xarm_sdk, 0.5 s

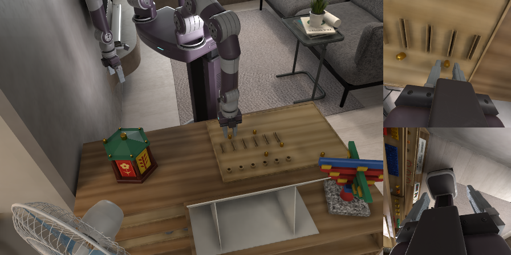R 329 -117 170, 0 0 -100, 0 -100 0, 94. L 124 487 40, 0 0 -100, 87 -50 0, 32. Base. Camera 769 1152 996, -40 -60 -70, -77 63 -10
right.set_servo_cartesian([329.0, -117.5, 170.0, 179.7, -0.1, 0.0])
right.set_gripper_position(850)
left.set_servo_cartesian([123.9, 486.8, 39.6, -179.9, 0.3, 60.3])
left.set_gripper_position(286)
base.move(0.0, 0.0, 0.0)

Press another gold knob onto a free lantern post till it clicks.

right.set_servo_cartesian([328.8, -117.2, 170.0, 179.7, -0.1, 0.0])
left.set_servo_cartesian([124.5, 487.7, 28.2, -180.3, 0.1, 60.3])
